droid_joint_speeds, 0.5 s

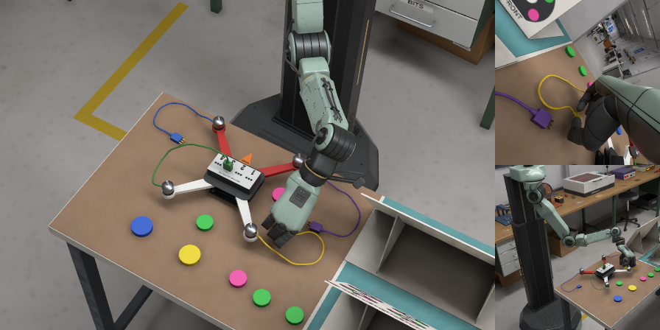R joints -41 25 82 -35 -83 25, 625 321 12, 7 -33 -94, 99 13 3, 6, tips 23 38 129, 24 73 130, 8 53 89, -14 49 80. Torso joints 663. Camera 1480 810 1650, -48 -33 -81, -57 82 0

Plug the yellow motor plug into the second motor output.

[0.00, 0.00, -0.01, 0.00, 0.00, 0.01, 1.00, 0.002, 0.014, -0.008, 0.001, -0.014, -0.007, 0.000, 0.000, -0.008, 0.000, 0.001, -0.007, 0.000]
